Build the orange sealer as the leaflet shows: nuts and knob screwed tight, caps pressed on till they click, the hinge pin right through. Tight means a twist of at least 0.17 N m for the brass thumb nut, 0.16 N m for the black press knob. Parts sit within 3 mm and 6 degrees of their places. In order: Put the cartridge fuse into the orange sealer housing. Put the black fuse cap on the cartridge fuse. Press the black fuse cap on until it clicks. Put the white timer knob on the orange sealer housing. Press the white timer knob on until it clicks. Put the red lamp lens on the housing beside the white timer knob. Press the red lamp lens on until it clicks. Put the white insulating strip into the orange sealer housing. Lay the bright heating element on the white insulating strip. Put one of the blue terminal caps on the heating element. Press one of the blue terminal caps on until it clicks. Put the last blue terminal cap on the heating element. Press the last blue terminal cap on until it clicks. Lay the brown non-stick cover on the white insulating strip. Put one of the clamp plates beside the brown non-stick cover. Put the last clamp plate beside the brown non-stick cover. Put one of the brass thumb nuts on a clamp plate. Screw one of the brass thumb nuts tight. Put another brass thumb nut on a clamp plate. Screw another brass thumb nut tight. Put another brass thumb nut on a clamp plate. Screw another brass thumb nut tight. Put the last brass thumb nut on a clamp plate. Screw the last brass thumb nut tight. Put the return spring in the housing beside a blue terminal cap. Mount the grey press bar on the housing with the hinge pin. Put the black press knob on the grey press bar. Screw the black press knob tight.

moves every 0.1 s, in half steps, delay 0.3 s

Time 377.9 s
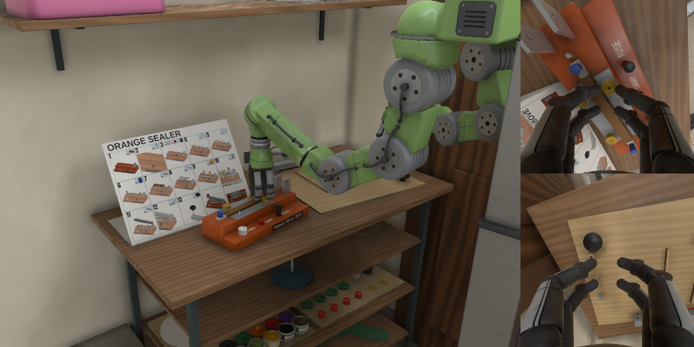C523 R616644659500600500407500464028t518478646i518522646m482522647r482478647e643606591 L499653582500600500532500405018t518518646i518484646m482483646r482518646e551615531

L508502494500410500500t500501501i500496501m500497501r500502501
L511502494500412500500r500507504
L511504494500418500500m500490504r500509504
L509502495500446500500i500494502
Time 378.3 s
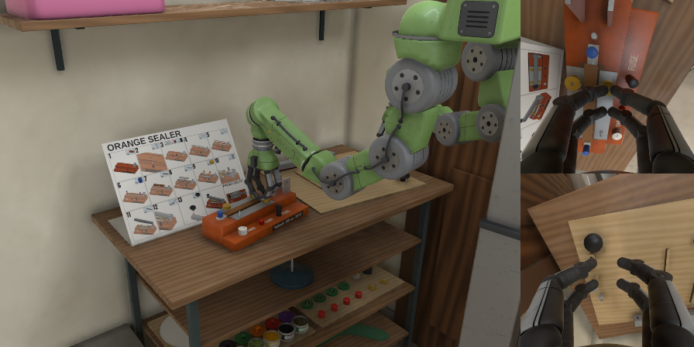C523 R616644659500600500407500464028t518478646i518522646m482522647r482478647e643606591 L500654580500600500583500445000t518509643i518496642m482495642r482507642e552619529

hold
hold
hold
L499500498500504500500t500499500i500503499m500503499r500497499
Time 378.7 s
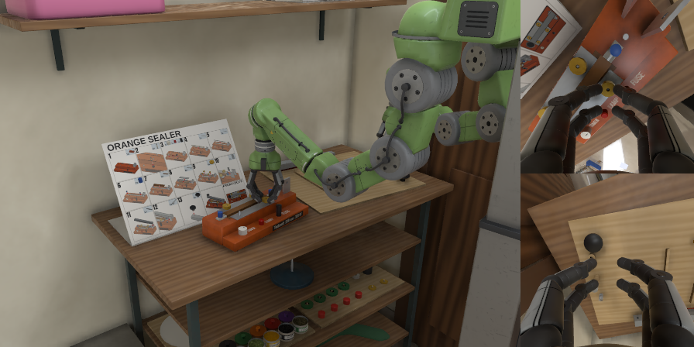C523 R616644658500600500407500464028t518478646i518522646m482522647r482478647e643606591 L502654579500600500599500489014t518515646i518485646m482485647r482515646e553620529

L500502497500508500500t500492497i500512495m500513495r500488495
L500502497500510500500t500498500i500504499m500504499r500496499
L500502497500510500500t500492497i500512495m500512495r500488495
L500506497500510500500t500502502i500498502m500494503r500506503
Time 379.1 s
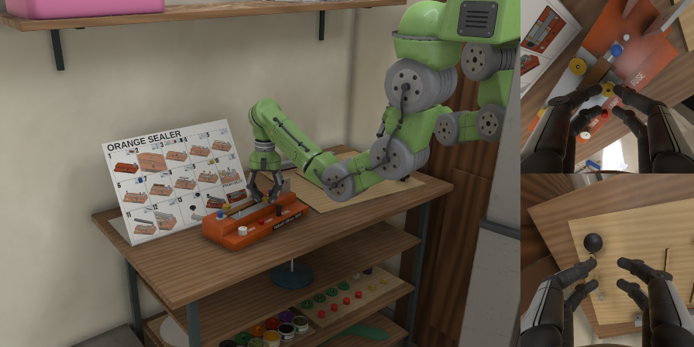C523 R616644659500600500407500464028t518478646i518522646m482522647r482478647e643606591 L502655579500600500599500488013t518515646i518486646m482486646r482515646e553620529

L500510497500518500500
L496510501500556500500t500503502r500507503
L490510503500596500500
L488510504497618500500t500504502
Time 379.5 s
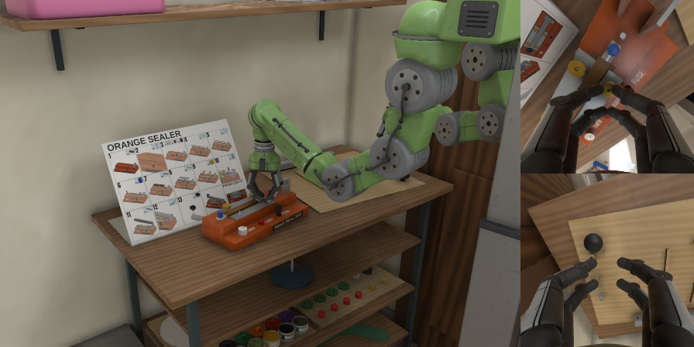C523 R617644658500600500407500464028t518478646i518522646m482522647r482478647e643606591 L502655579500600500598500480009t519512646i518487646m482492645r482509645e553620529

L489510506498624501500t500504502m500499500
L492510509498626501500t499505502i500500499
L495510509498624501500
L497510510498624501500
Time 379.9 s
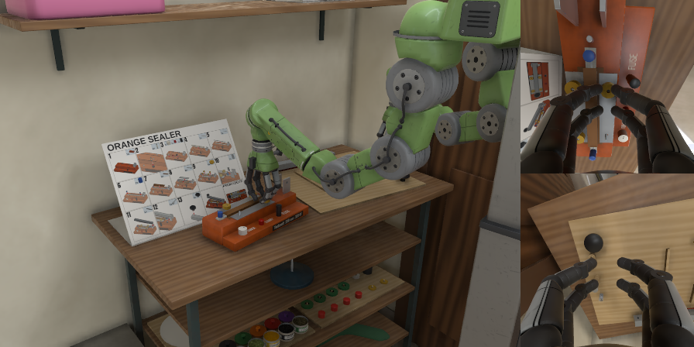C523 R617644659500600500407500464028t518478646i518522646m482522647r482478647e643606591 L500655581500600500564500423011t519512646i518486647m482487647r482514646e551618529

L500510510501626502500
L503510510501626502500t499505502
L507510509501624502500t499505503
L511510507501624502500t499506503
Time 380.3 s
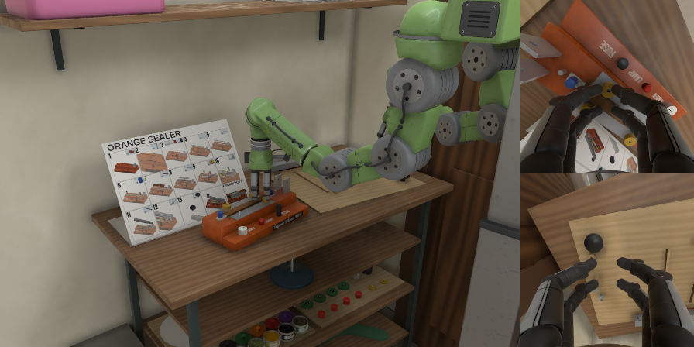C523 R617644659500600500407500464028t518478646i518522646m482522647r482478647e643606591 L499655584501600500481500402011t519513646i518486646m482486647r482514647e551614531

L511510504500624500500i500501500
L512510503500624500500t499507503
L514510499502626499500
L515510496502626499500t499508503i500502500
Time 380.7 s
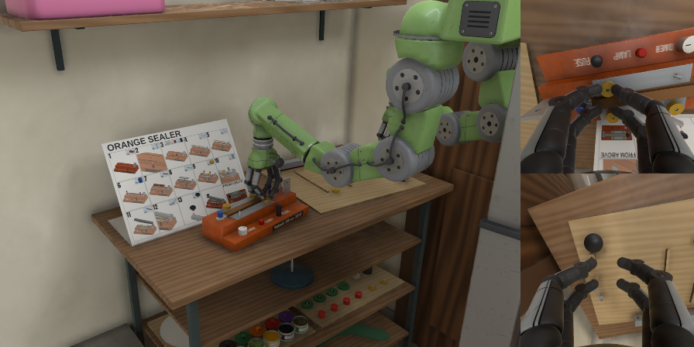C523 R617644659500600500407500464028t518478646i518522646m482522647r482478647e643606591 L501655586500600500412500452011t519512646i518485646m482486647r482514647e552611532

L512510493502626499500
L513510490502624499500t499509503
L510508487502624499500i500503500
L508506484502626499500t501497499
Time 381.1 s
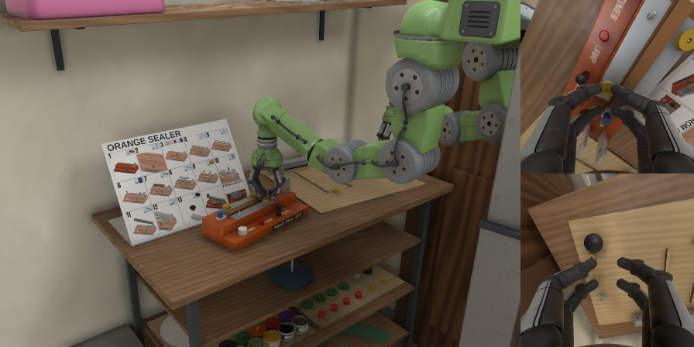C523 R617644659500600500407500464028t518478646i518522646m482522647r482478647e643606591 L504655586500600499408500538013t518513646i518485647m482486647r482514647e554608531

L504506482503626500500t501494498i500504501
L501508482502624499500
L498508484500626500500
L496506485500626500500t500497499i500504500
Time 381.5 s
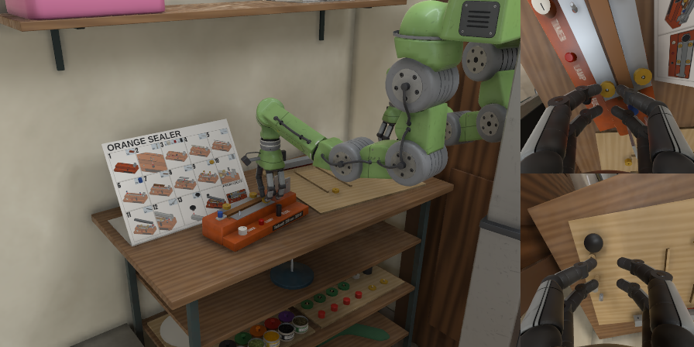C523 R617644659500600500407500464028t518478646i518522646m482522647r482478647e643606591 L506655584500600499471501596018t518519648i518484646m482486647r482514647e556606528

L495504484502624499500i500506499
L493502485500624497500t500497499i500507498
L492502486500616500500i500507497
L495502491500576500500i500507497
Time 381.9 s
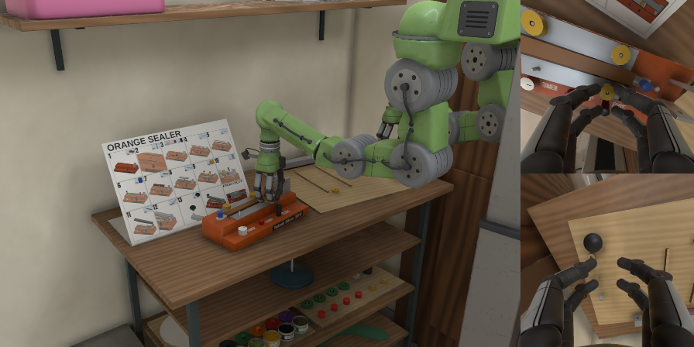C523 R616644659500600500407500464028t518478646i518522646m482522647r482478647e643606591 L505656581499600500556500583017t519516647i518483648m482486647r482514647e558603526

L498502494t499496499i500507497
L501502494499506498500i500508497
Lt499495499i500508497
Li500508496
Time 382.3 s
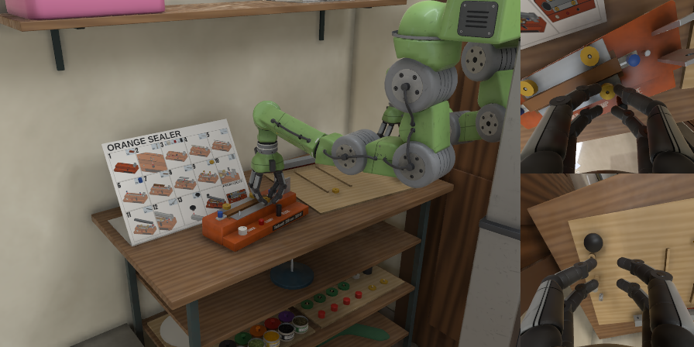C523 R616644659500600500407500464028t518478646i518522646m482522647r482478647e643606591 L503656580500600500595500531016t519516647i518484648m482486647r482514647e558600524

L502502496500492500500t499496499i500507496m500498500r500502500
L506494498498454501500t499497498
L511486501498412501500
L511488504500388500500t500497498
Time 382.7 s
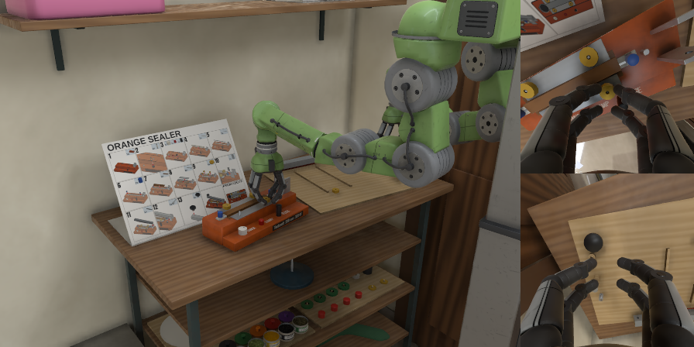C523 R616644659500600500407500464028t518478646i518522646m482522647r482478647e643606591 L503656580500600500595500531016t519516647i518484647m482486647r482514647e557599525

L512492508500384500500t501501500i500504498
L509498511500384500500t501502501i500496502
L506498513500384500500t500503501i500494502
L500500513500382500500t500502501
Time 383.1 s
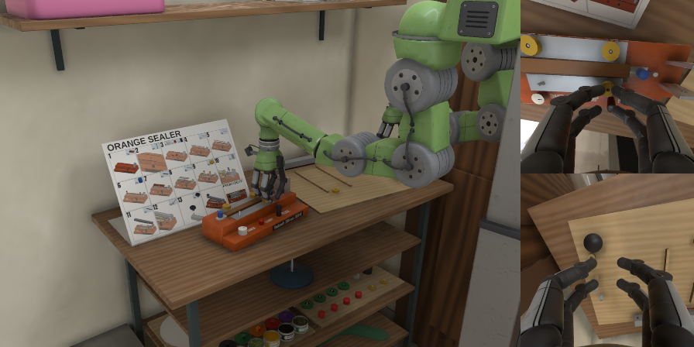C523 R616644658500600500407500464028t518478646i518522646m482522647r482478647e643606591 L505654581500600500559500581007t518513645i518490644m482484647r482516647e558601525

L497498512500382500500i500497501
L496498511500384500500
L493498511500384500500
L491500507500384500500
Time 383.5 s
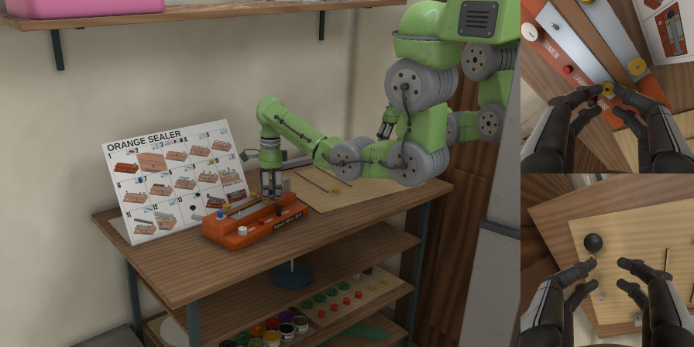C523 R616644659500600500407500464028t518478646i518522646m482522647r482478647e643606591 L506654584500600500479500598015t518515646i518485646m482484647r482516647e557605527

L489500506501384502500
L487498503501384502500
L487498500500384500500
L488498497500384500500
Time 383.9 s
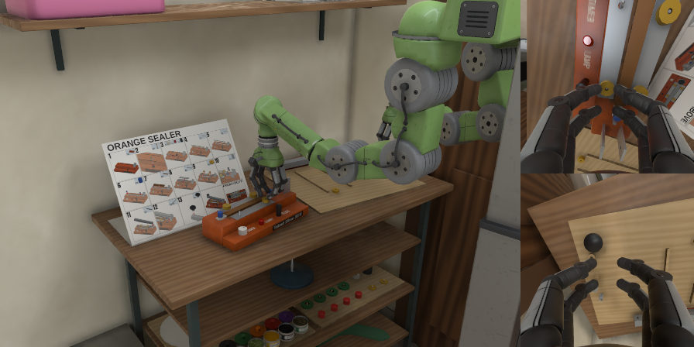C523 R616644659500600500407500464028t518478646i518522646m482522647r482478647e643606591 L504654586500600500414500550016t518516647i518484646m482484647r482516647e555608530

L488500494500382500500
L488498492500384500500
L488498489500384500500
L493498488500384500500
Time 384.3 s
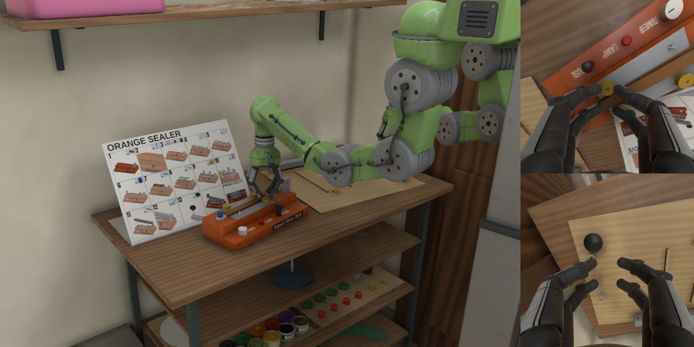C523 R616644659500600500407500464028t518478646i518522646m482522647r482478647e643606591 L501654586500600500405500469016t518516647i518484646m482484647r482516647e552611532

L494500487500384500500
L498500484500384500500
L499498483500384500500
L503498485500384500500
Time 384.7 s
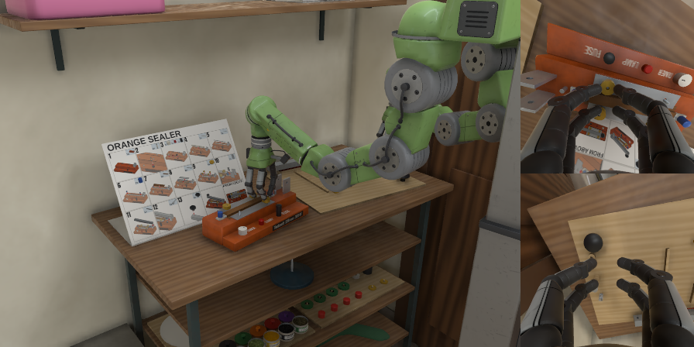C523 R616644659500600500407500464028t518478646i518522646m482522647r482478647e643606591 L499654584500600500459500409016t518516647i518484646m482484647r482516647e551614532

L506500485500384500500
L509500485500384500500
L511498488500384500500
L514500492500384500500
